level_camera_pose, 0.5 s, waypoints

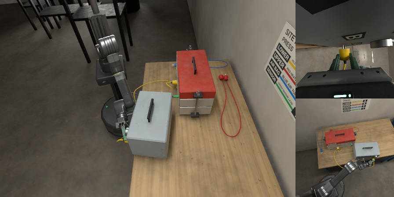R -216 890 511, 22 23 -95, -5 -97 -25, 29. Base. Camera 1800, -8 73 68, 99 10 0
R446722378522523405495403475029 B500500500

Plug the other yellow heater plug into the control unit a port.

R450722377517523404497403476000
